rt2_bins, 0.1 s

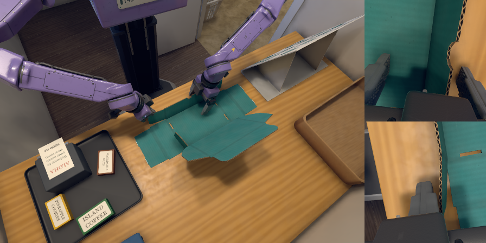R 404 -119 32, -3 42 -91, 100 7 0, 0. L 431 78 16, 2 -21 -98, -100 -1 -2, 94. Base. Camera 748 -216 713, -35 25 -90, 46 89 7

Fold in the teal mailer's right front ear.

0 138 129 129 128 128 128 255 128 128 128 128 128 128 0 128 128 128
